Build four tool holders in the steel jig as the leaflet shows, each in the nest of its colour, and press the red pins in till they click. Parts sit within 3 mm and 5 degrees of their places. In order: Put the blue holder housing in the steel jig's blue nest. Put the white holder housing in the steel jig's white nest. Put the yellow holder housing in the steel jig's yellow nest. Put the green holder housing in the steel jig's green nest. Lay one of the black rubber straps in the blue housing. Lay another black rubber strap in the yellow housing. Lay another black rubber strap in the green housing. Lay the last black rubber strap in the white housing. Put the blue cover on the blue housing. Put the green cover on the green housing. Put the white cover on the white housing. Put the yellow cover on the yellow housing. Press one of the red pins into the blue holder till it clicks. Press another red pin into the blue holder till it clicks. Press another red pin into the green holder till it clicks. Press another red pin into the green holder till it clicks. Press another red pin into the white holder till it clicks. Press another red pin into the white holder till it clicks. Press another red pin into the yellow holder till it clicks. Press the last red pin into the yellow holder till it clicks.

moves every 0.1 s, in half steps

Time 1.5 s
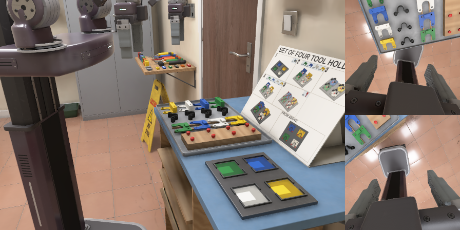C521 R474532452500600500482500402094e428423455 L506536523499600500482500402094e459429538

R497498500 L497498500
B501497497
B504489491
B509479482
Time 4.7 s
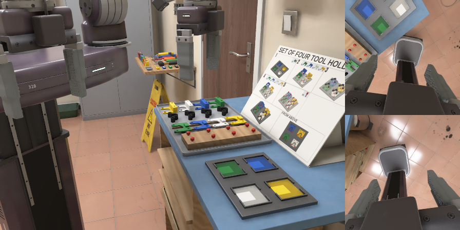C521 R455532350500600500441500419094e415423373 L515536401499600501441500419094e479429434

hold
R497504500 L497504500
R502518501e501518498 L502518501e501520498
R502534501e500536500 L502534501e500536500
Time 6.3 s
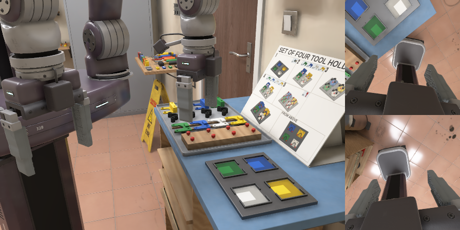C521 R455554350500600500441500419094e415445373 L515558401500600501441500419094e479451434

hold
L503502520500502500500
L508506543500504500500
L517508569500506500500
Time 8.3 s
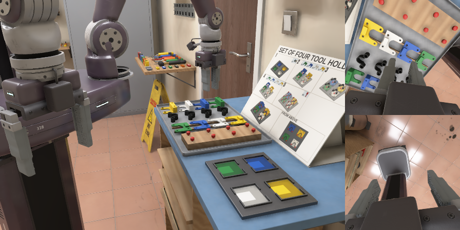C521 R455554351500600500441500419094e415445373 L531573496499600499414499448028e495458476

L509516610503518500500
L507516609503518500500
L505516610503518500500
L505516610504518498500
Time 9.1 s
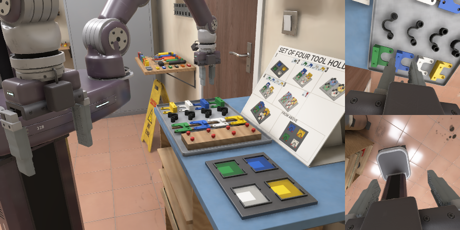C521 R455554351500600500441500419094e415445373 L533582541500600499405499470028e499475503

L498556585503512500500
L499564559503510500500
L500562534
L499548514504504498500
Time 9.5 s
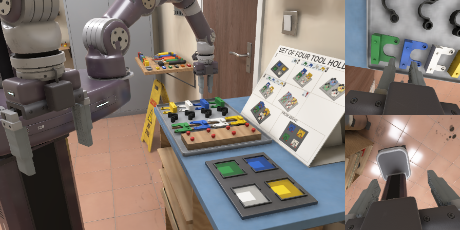C521 R455554351500600500441500419094e415445373 L532595553500600499403499476028e501489513

L498534503
L498518499
hold
hold
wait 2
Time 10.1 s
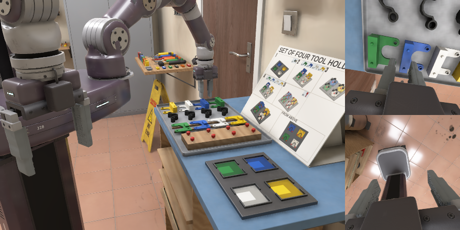C521 R455554351500600500441500419094e415445373 L532599553500600500403500477028e501492514

hold
L498496499
hold
L500496497
hold
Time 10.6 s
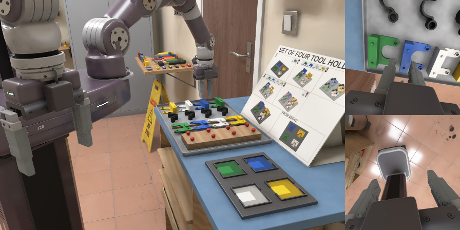C521 R455554351500600500441500419094e415445373 L532599552500600500403500477028e501492514

hold
L493506493
L488514486499500502500
L489520487
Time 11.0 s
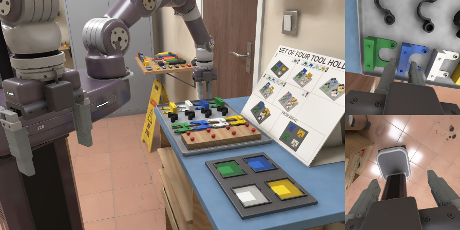C521 R455554351500600500441500419094e415445373 L531600551500600500403500477028e501492514

L495522494
L498522499
L498518499
L498512499
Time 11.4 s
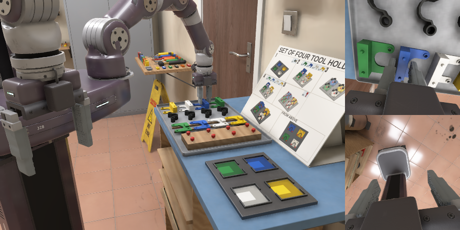C521 R455554351500600500441500419094e415445373 L531605551499600499403499477028e502496514

L498506499
hold
hold
L500498500500500500472
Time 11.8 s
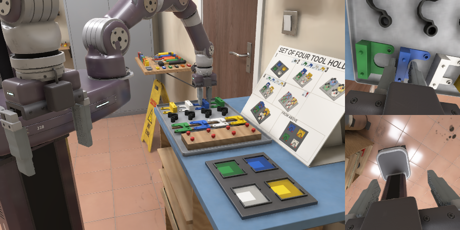C521 R455554351500600500441500419094e415445373 L531606551499600499403499477027e502497515

hold
L498498499
hold
L498494499
L498476499
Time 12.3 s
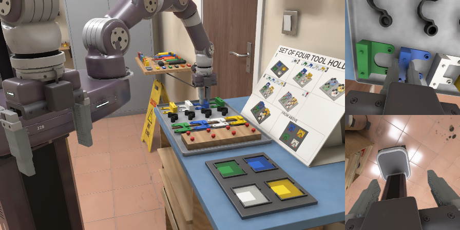C521 R455554351500600500441500419094e415445373 L531606551499600499403499477017e502497515

L499456494
L504436478
L508430454500500500500
L517442426
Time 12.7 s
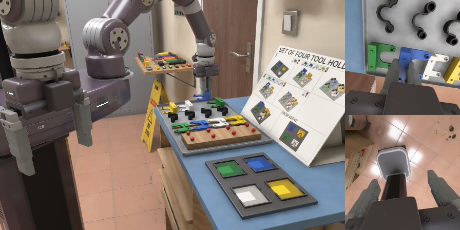C521 R455554351500600500441500419094e415445373 L533593545500600500403500477017e501486510

L523464403
L526484393
L525494390
L525498387
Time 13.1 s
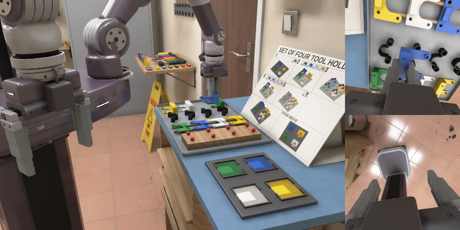C521 R455554351500600500441500419094e415445373 L539590523500600501403500477017e505478497

L525498387498500499500
L525498387
L525498387
L525498387
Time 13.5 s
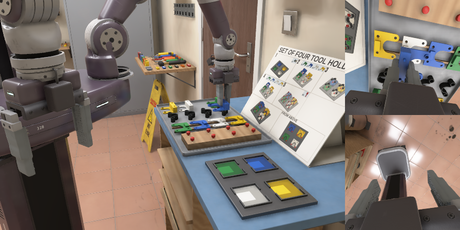C521 R455554351500600500441500419094e415445373 L545590500500600501403500476017e509474484

L525498387
L525500387
L525500387
L525498387
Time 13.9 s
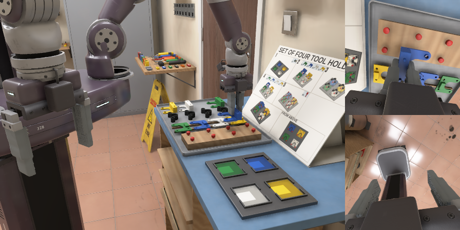C521 R455554351500600500441500419094e415445373 L550590479500600501403500476017e513474470

L525498387
L525498387
L523498386
L523498386497500500500
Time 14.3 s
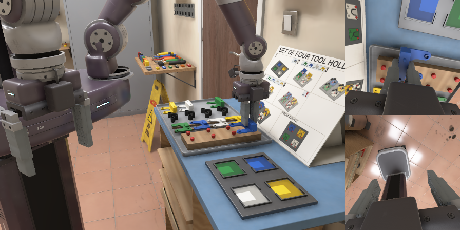C521 R455554351500600500441500419094e415445373 L557590453500600501403500477017e516475456

L524500389
L525508390
L522516398
L515530425
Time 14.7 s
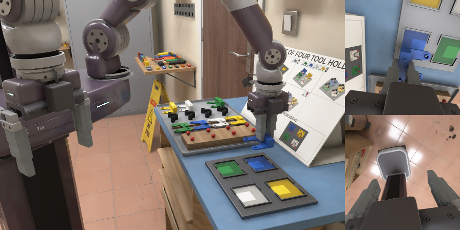C521 R455554350500600500441500419094e415445373 L562592434499600501403499476017e518481443

L507542456
L503540482
L499530494
L498518499
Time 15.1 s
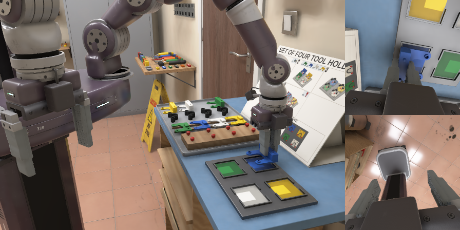C521 R455554351500600500441500419094e414445373 L563600428499600500403500476017e521488439

L497508500
L497502500
L497500500
hold
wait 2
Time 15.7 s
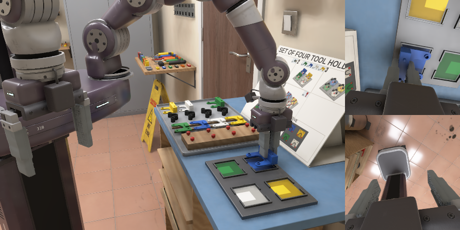C521 R455554350500600500441500419094e415445373 L563601428500600500403500476017e522489439

hold
hold
L497498500
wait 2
L497500498496500495500
L497504498493500490500
L497506498494500491500
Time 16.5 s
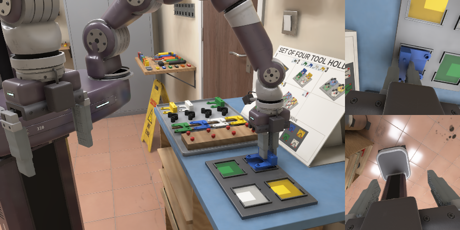C521 R455554350500600500441500419094e415445373 L563602428504600497403503476017e521488439

L497506500
L493504503
L492500504
L494502501504500505500
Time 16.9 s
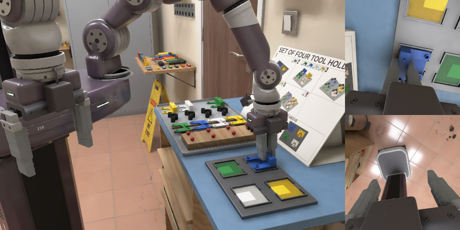C521 R455554350500600500441500419094e415445373 L562603428505600497403504477017e521488439

L496506502507500510500
L499506502506500509500
L500506500
hold
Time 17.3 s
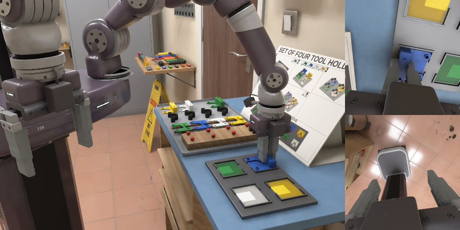C521 R455554350500600500441500419094e414445373 L563605428499600500403499477017e523491438

hold
hold
hold
hold
L499498502500500500512
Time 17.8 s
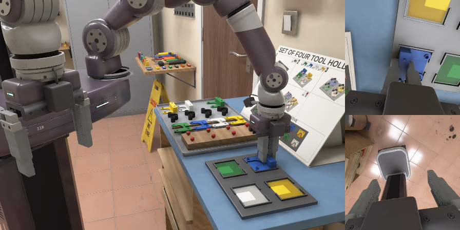C521 R455554350500600500441500419094e415445373 L563605428499600500403499477017e523491438

hold
hold
hold
L498494499
L498478499
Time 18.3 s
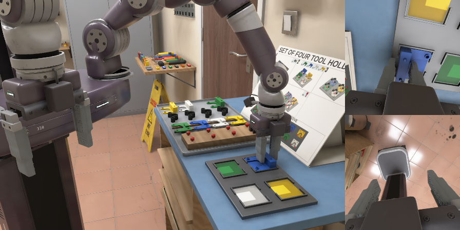C521 R455554351500600500441500419094e415445373 L563605428499600500403499477029e523491438

L495460504
L488446523
L479442549
L470456575
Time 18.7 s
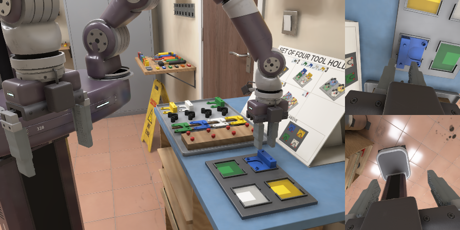C521 R455554350500600500441500419094e415445373 L561595433500600500403500477029e519482442

L462474593500500500500
L459490601
L459496604
L458498606
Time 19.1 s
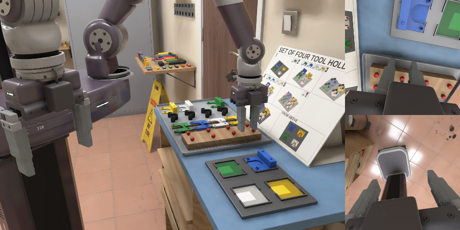C521 R455554351500600500441500419094e415445373 L553591453500600499403500477029e515475455

L458498603
L458500603
Re500502500 L457500604503500500500e489488563
L457500604
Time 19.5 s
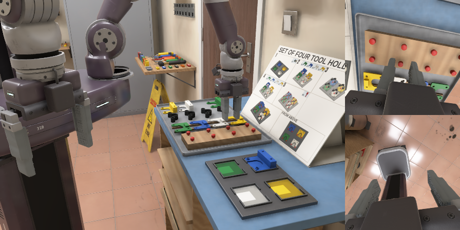C521 R455554351500600500441500419094e415446373 L544591474500600499403500477029e512472468

L457498604
L457498604
L457500604
L456500602
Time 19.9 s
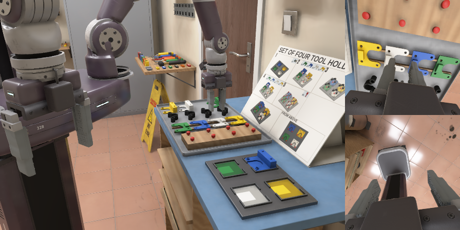C521 R455554351500600500441500419094e415446373 L535591496501600499403500477029e507472482

L455498603
L457498604
L457500604
L458500603
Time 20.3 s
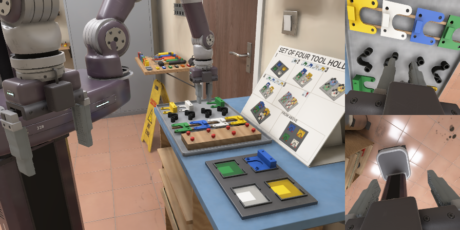C521 R455554351500600500441500419094e415446373 L527591514501600499403500477029e500473495

L458500603
L458504603
L460510597
L466518581
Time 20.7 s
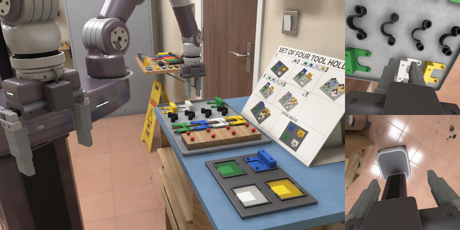C521 R455554351500600500441500419094e415446373 L517593538501600499403500477029e494477507

L474526560
L484528535
L492526514
L498516503
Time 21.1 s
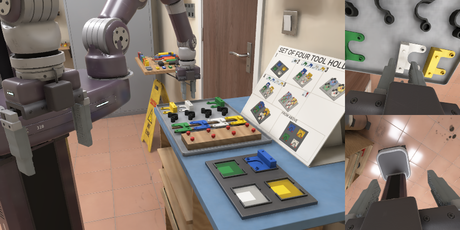C521 R455554351500600500441500419094e415446373 L514598547500600499403500477029e492484514

hold
hold
hold
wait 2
L500500497
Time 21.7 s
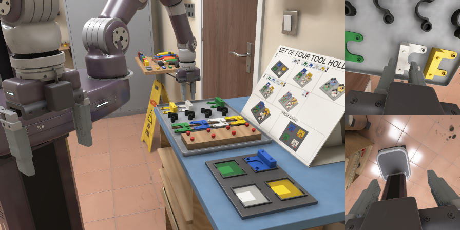C521 R455554351500600500441500419094e415446373 L514599547500600499403500477029e492484514

hold
L500498497
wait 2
L500508497502500501500
L500520497
